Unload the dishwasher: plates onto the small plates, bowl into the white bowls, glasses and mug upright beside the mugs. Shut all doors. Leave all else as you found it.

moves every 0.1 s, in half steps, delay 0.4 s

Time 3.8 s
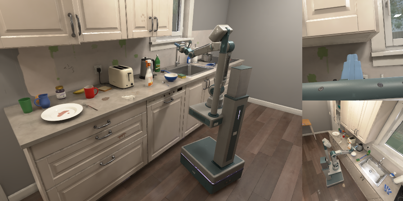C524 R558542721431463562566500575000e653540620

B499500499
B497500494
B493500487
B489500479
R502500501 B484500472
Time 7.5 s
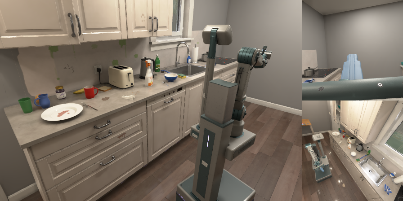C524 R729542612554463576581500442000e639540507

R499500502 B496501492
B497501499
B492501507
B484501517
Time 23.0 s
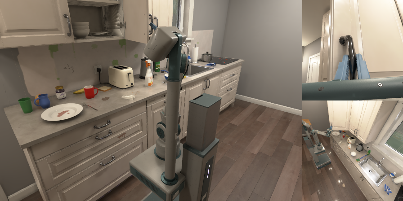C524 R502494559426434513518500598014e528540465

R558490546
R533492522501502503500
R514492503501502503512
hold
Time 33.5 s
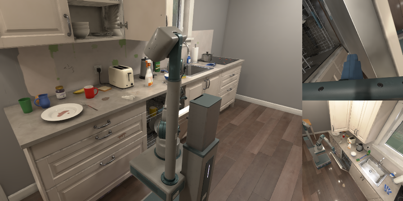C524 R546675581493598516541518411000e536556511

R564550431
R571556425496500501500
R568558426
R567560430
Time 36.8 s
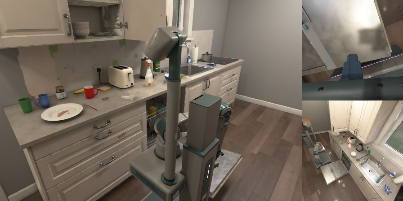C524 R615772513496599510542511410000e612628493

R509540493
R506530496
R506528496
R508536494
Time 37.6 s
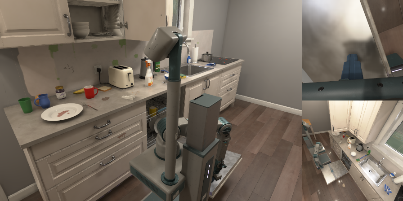C524 R621795507496599510542510410000e612652489

R511574493
R508556494499500497500
R506540496
R505528498
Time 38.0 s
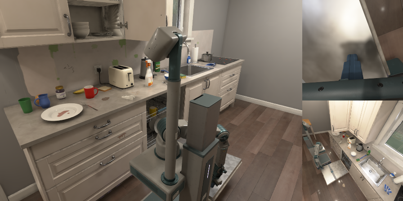C524 R623809506496600509542510410000e609665487

R504514499
hold
hold
R503470497
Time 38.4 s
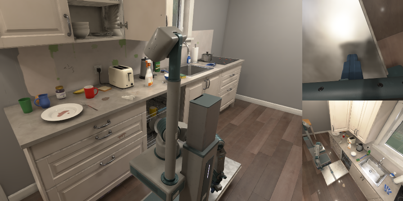C524 R625822504497600508542509410000e603681485

R501436496498500499500
R493414508491500501500
R479412524483500500500
R462418555482500490500
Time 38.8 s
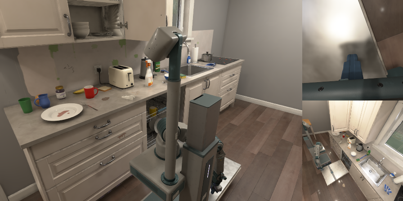C524 R625823504497600508542509410000e602681485

R450430578485498476540
R439446595495496466540
R440458604506492460540
R437468609518488460516e373484627
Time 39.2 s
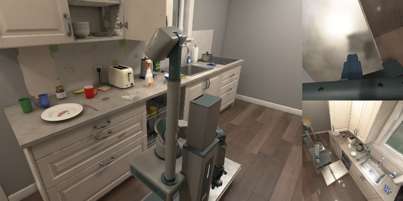C524 R624808506497600503542504409000e607664494

R435474615525486460500e376498601
R434478617531484464500e387510575
R430482615536482470500
R426484616541478478500
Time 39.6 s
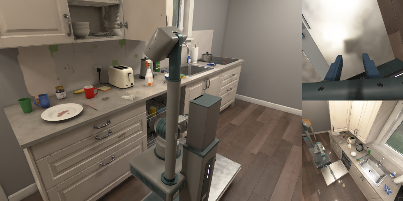C524 R610795527522598501544491411046e582651533

R421484617543474485500
R419486618546472497500
R415486617545470509500
R414486614539470522500
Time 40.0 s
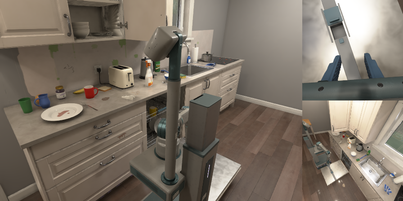C524 R598791549541588523552498414046e565652543

R414486614531472532500
R419488605520480539500
R427490595511486542500
R441490579505490535500
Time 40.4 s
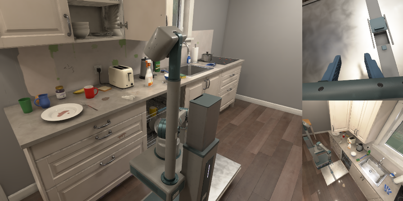C524 R578788575533573559568525431046e560657545

R456492559502492526500
R476496532501496515500
R494500513500498506500
R500500500
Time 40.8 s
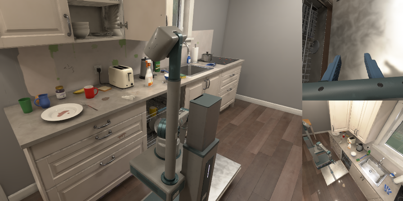C524 R563785594509570571567549444046e563657543

hold
hold
B506500499
B517500497
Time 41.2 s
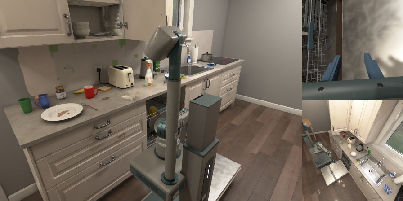C524 R557784602498569572562557446046e565658542

B531500495
B543500493
B552500491
B560499489
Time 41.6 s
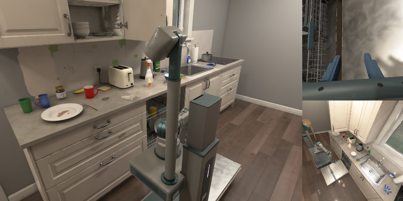C524 R557784603498569572562557447046e564657544

B565499488
B568499489
B568499491
B566499490
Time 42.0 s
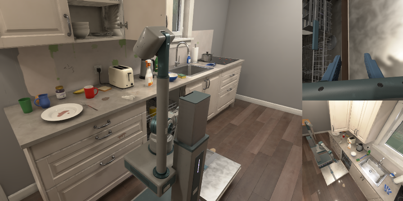C524 R548784613499570572561557446046e555657553

B561499490
B553499492
B543500494
B532500496
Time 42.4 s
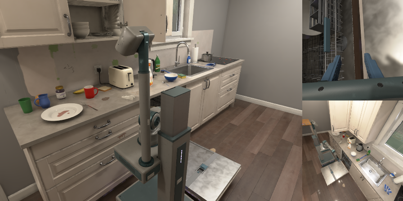C524 R534784632501570572560557444046e539657572

B521500497
hold
hold
hold
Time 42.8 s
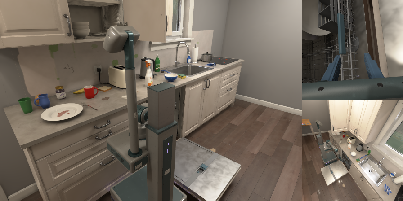C524 R521784649503570572558557442046e524657590

hold
hold
R499502504
R493514519
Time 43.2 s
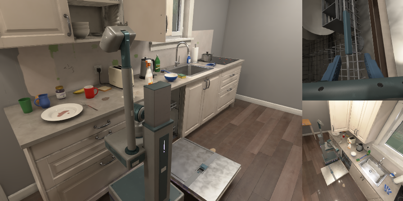C524 R520784651504570572558557442046e523657591

R489526538
R487536549500498500500
R487538550
R491536545
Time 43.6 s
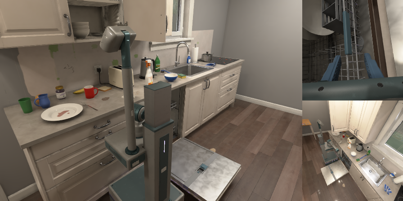C524 R520784652504570572558557442046e523658591

R494532540
R501530534
R502528530
R500518519
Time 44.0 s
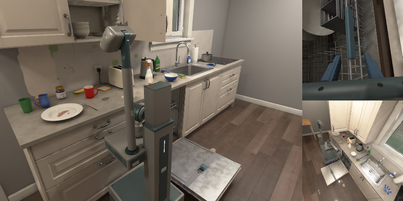C524 R517792662503570572558557442046e516669591

hold
hold
R500498500502500501460
R500498500500500500460
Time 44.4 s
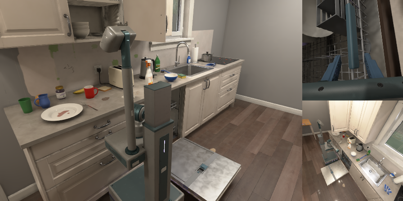C524 R517798668503570572558557442046e513677589

R501500498500500500468
hold
R499496502502498501500
hold
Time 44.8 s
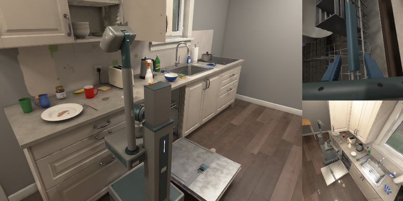C524 R518799668503570572558557442023e512678588

hold
R517496483
R536496464
R555496445
R560496438
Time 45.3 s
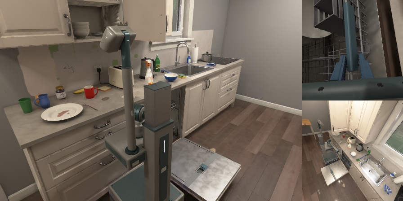C524 R518799668504570571558557441024e512678589

R565496434
R569496431
R571496429
R571496429
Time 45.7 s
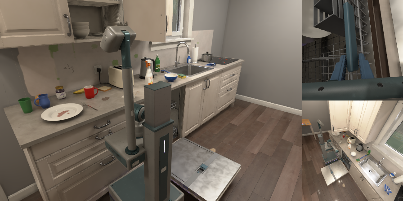C524 R525799661503570571558557441024e518676586

R573496430
R573496430
R573496430
R573496430
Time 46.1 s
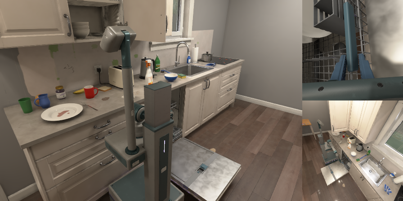C524 R541799645503570571558557441024e533674577

R575496431
R575496431503500499500
R575498431
R575498431
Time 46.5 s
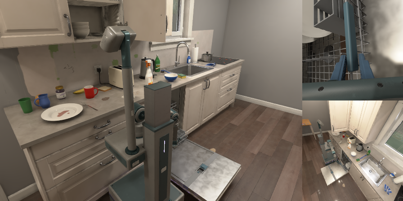C524 R556799630503570571558557441024e542673568

R577498431
R577498431
R577498431
R575498435
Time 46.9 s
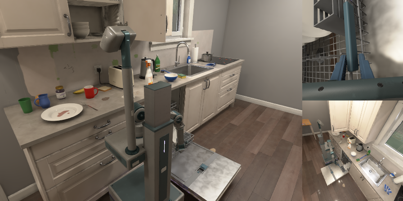C524 R569799617502571571558557442024e547673561

R566498445
R555500458
R540500471
R529500485
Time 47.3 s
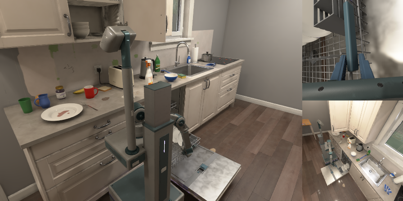C524 R585799600502571571558557442024e551676550

R519500494
R513500500503500499518
hold
hold
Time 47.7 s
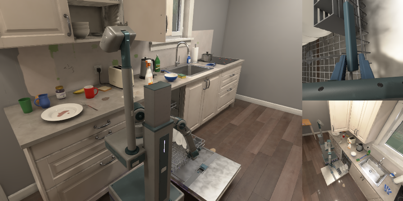C524 R593799593502571571558557442024e552679545

hold
hold
hold
R499494502
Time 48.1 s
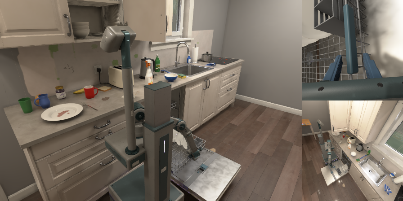C524 R595799592502570571558557442042e551680544

R499482502e503482497
R500470500e502470494
R499466497e498468495
R498476499e498478499
hold
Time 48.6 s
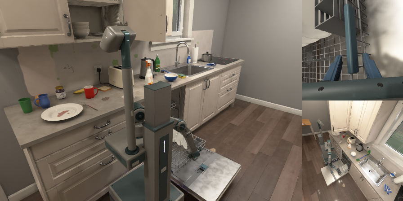C524 R595797593502570572558557442042e552679544

hold
hold
hold
hold
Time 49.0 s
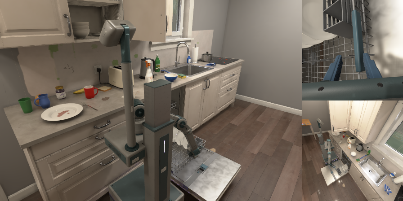C524 R595792593502570572558557442042e552674543

R499478478
R498458457500502500500
R500446445499504497500
R497450453495506496500
R493452477486504491500
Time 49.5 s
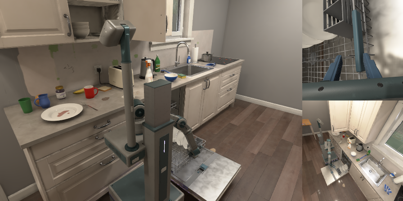C524 R595792593502570572558557442042e552674543

R485454507482502485503
R473452552487500483500
R468452586496496482500
R469464612498490476500
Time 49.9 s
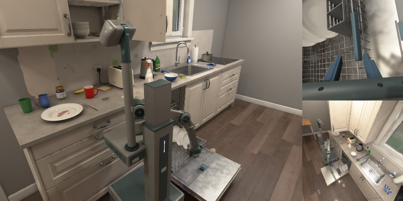C524 R594782582507571570557554439042e560655543

R474482618494486468500
R476494619490478463500
R479502615487474459500
R483506610489476460500
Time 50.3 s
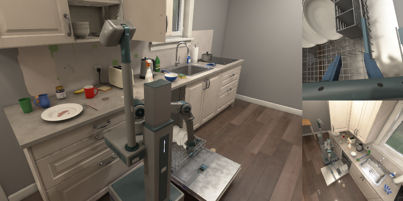C524 R589772595515575565564542436045e557642556

R483510604491482465500
R487508586493488472500
R490508566495494477500
R496504537
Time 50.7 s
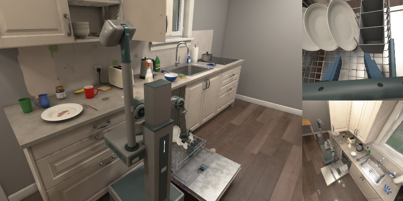C524 R584771619525574562582518446045e543644576

hold
hold
hold
R505516515500502500500
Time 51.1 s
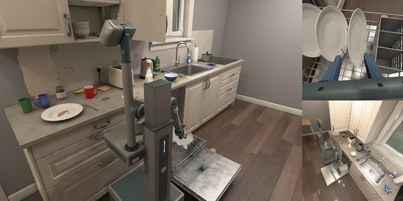C524 R581773634533571562587501451045e533649584

R510532527500504500500
R512540532
R513536530
R514532526
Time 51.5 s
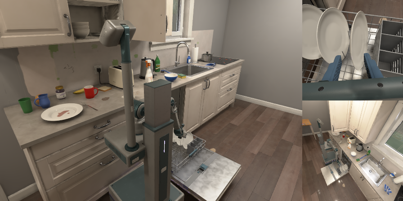C524 R581773636534571561587500451045e532649585

R513528524
R509516516
hold
hold
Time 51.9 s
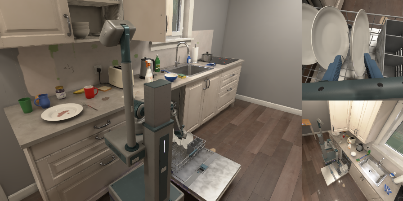C524 R583780642536571561586500450045e530660583

hold
R500500500
R500500500500500500460
R500500500500500500460
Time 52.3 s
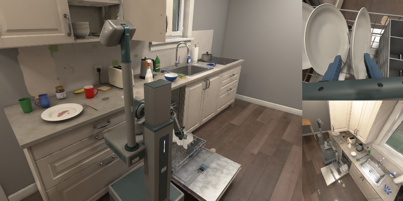C524 R585784645536571561586500450045e530667579

R500500500500500500469
hold
hold
hold
R500488500
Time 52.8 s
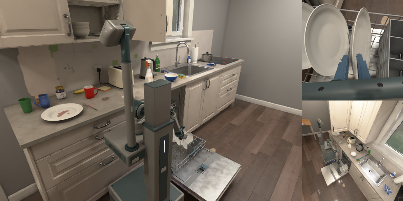C524 R585784645536571561586500450005e530667580

R497466503
R495438509
R494418513499502496500
R494408504
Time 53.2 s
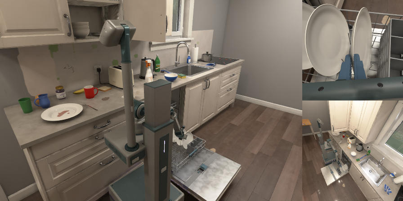C524 R585784645535571561586501450005e531666579

R500398487
R511394470
R516396459
R517408457
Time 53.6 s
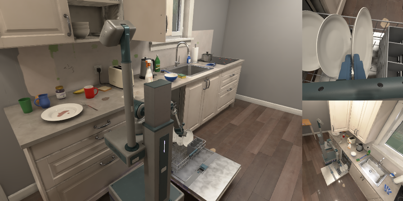C524 R583772647536571560586499449004e530649587

R515422463
R509446475
R506474489
hold
